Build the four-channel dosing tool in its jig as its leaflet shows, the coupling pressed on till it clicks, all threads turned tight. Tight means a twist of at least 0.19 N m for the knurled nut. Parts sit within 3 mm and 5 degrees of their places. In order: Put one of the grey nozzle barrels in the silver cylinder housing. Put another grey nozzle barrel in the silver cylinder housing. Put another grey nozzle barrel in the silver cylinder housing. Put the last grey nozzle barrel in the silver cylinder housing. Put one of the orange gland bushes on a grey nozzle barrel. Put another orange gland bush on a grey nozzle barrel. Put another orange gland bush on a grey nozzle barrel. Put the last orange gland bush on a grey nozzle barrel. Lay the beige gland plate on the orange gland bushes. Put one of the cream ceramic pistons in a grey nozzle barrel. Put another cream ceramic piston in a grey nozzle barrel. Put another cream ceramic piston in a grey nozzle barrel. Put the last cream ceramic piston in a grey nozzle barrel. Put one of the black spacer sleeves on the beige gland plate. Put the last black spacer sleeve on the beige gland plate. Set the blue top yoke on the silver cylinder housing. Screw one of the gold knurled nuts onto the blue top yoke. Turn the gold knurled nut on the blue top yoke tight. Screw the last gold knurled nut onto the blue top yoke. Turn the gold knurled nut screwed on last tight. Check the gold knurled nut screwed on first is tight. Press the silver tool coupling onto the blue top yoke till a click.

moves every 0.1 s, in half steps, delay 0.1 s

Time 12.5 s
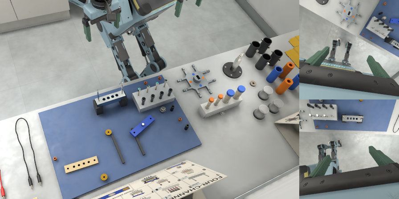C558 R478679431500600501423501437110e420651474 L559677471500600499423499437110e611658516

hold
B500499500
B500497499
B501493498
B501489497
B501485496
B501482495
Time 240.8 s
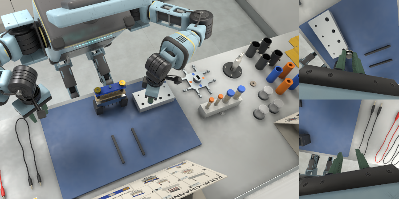C558 R426723366499600500435499424038e353692374 L525732397499600500480500402018e573683458

L417454504500462500500
L417452508499462502500e454456476
L417452515499462502500e456450486
R500500500 L419456521500462500500
L417462524500464500500
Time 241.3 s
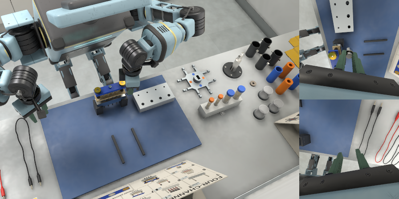C558 R426723366499600500435499424038e353692374 L503719399499600500515500401018e560671450

L420472523500466500500
L441498517500474500500
L468520510499484502500
L488520505
L497508501
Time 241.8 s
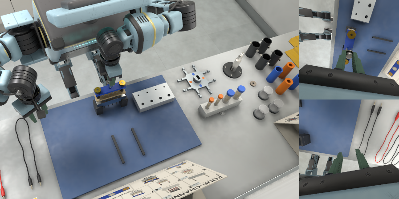C558 R426723366499600500435499424038e353692374 L486716404500600499541500409018e550664447

hold
hold
L500506500501500498500
L500510500
L500512500
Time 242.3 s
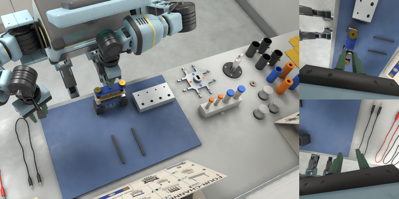C558 R426723366499600500435499424038e353692374 L485717404500600500541500409018e550665446

L500510500
L500510500
L500512500
L500514500
L500518500
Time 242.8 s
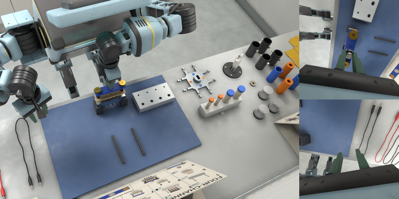C558 R426723366499600500435499424038e353692374 L485720404500600499541500409018e550666446

L500520500
L500522500
L500528500
L500532500
L502534501e500508496
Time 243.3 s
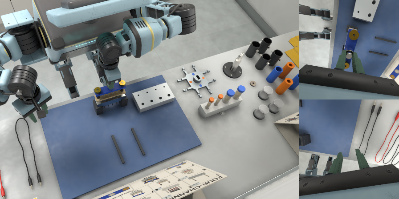C558 R426723366499600500435499424038e353692374 L485722404500600499541499409019e551667445

L500532500
L500534500503500499500
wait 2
L500524500
L500514500504502500500
L500504500
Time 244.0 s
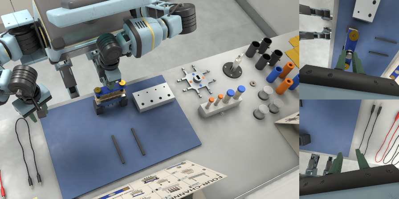C558 R426723367499600500435499424038e353692374 L485722404499600499542499409018e551666445

L500496500
hold
L499494502503502499500
hold
hold
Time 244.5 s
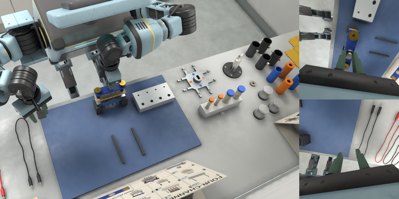C558 R426723366499600500435499424038e353692374 L485722404499600501541501409018e550667445

L499486502500500500500
L499478502
L500474500499500502500
L500476500
L500482500
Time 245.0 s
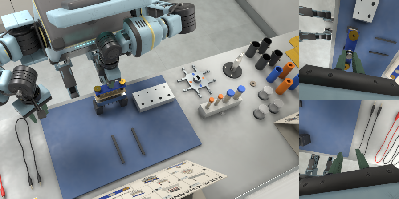C558 R426723366499600500435499424038e353692374 L485719404499600501541501409018e550665446

L500488500
hold
hold
L500502500498498499500
L499508502
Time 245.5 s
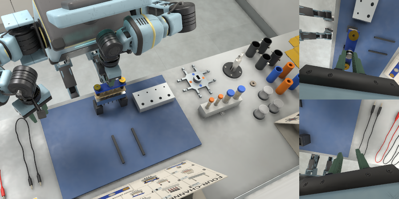C558 R426723366499600500435499424038e353692374 L485717404499600501541501409018e550665446

L501508503
L500506500
L500508500
L500510500
L500516500
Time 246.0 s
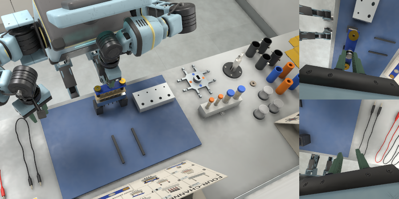C558 R426723366499600500435499424038e353692374 L485719404499600500542500409018e551666446

L498522499
L496528498
L497534496
L496540495e498512490
L496544495e498512490
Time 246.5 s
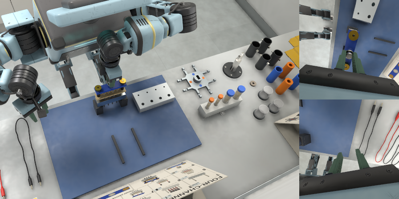C558 R426723367499600500435499424038e353692374 L486719405499600499542499409018e551666446

L495550493e499518488
L493554492e499524484
L491556491e498522483
hold
hold
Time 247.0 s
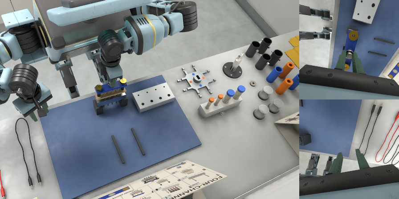C558 R426722367499600499435499424038e353692374 L486720406500600498542498409018e552665447

hold
L499498493500500500500
R499504493
hold
L499504502500500500500
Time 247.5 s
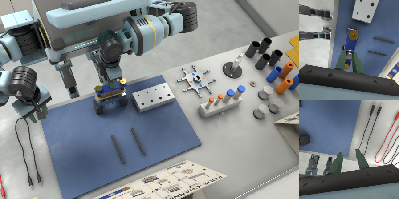C558 R426723366499600500435499424038e353692374 L486719405500600498542499409018e552665447

hold
L499502497
hold
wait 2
L499508497
L499514497
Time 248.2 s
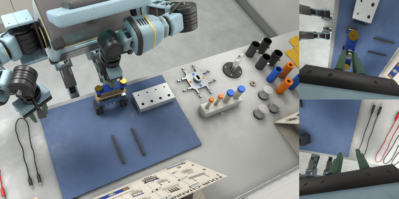C558 R426723366499600500435499424038e353692374 L486719405499600498542498409018e552665447

L499518497
L500524496
L498530495
L498534495
L497540494
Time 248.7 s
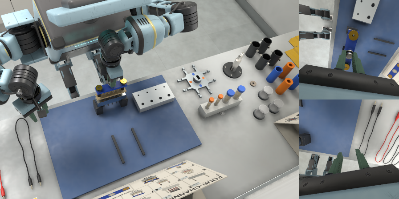C558 R426723367499600500435499424038e353692374 L487720405499600497543498410018e552666447

L496544491
hold
L494544490
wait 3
L494550490504502497500
L493554492505502498500
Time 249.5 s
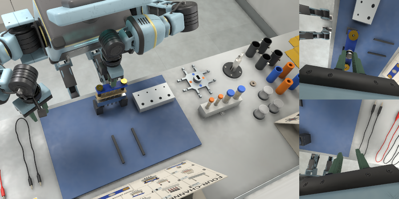C558 R426723367499600499435499424038e353692374 L487720406499600497543497410018e553666447

L491556491
L499498493500500500500
hold
hold
L498504499500500500500
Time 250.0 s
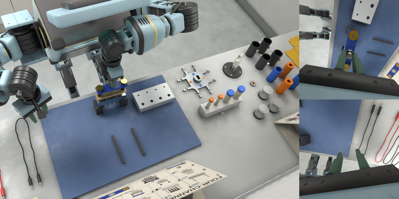C558 R426723366499600500435499424038e353692374 L487720405500600497543498410018e553666447

L498504499
hold
L496500498
L491496495504502500500
L488492493506504501500
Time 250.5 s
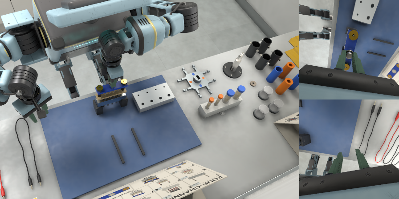C558 R426723366499600500435499424038e353692374 L487720405500600497543498410018e552666447

L491492495
L496494500
hold
hold
hold
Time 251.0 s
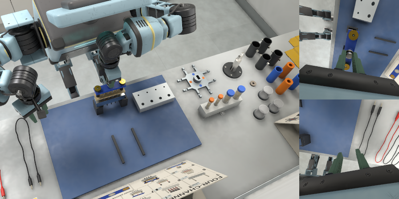C558 R426723366499600500435499424038e353692374 L485719404499600500541500409018e551666445

L500480500
L500468500
L500484500
L500508500
L501512498
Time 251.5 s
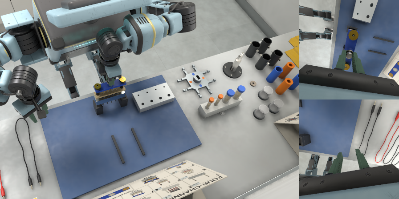C558 R426723366499600500435499424038e353692374 L485716404499600500541500409018e550665446

hold
L499498502
hold
L500496500
hold
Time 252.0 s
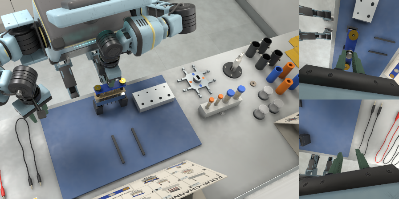C558 R426723366499600500435499424038e353692374 L485718404499600500541500409018e551666446

hold
hold
L501500503
L501506503
L502508501
L500506500
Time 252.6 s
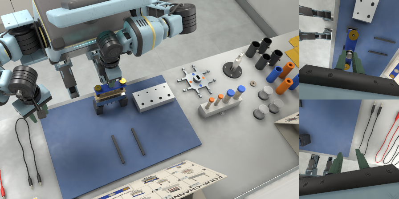C558 R426723366499600500435499424038e353692374 L486719404499600500541500409018e551666445

L500508500
L498516499
L498522499
L497528496
L497534496
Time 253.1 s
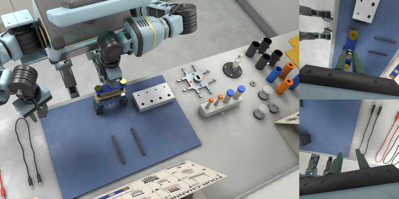C558 R426723367499600500435499424038e353692374 L486720405499600499541500409018e551667446

L496540495
L495546493e500514491
L493552492e499518488
L494560490e500522487
L492564489
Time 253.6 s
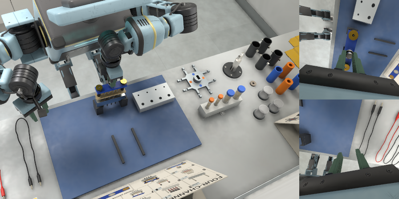C558 R426723367499600499435499424038e353692374 L487720406499600499542499409018e552667446

L497498492500500500500
R498506490 L498498490
L499502493
L499506502500500500500
hold
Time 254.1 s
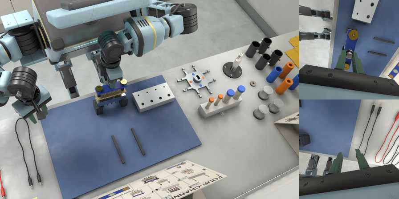C558 R426723366499600500435499424038e353692374 L486719404499600499542499409018e552666446

hold
L501510498
R500500500 L501516498
L499520497
L497526496
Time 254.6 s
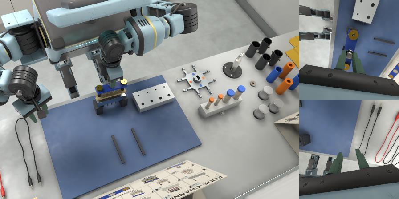C558 R426723367499600500435499424038e353692374 L487720405499600498542499409018e553666447

L498530495
L497536494
L497540494
L495544493
L496546491
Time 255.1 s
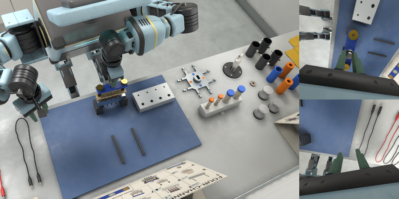C558 R426723367499600499435499424038e353692374 L487720406499600498542498409018e553667447

hold
hold
L495552493503502499500
L495558493
L495558493504502500500
L499498493500500500500
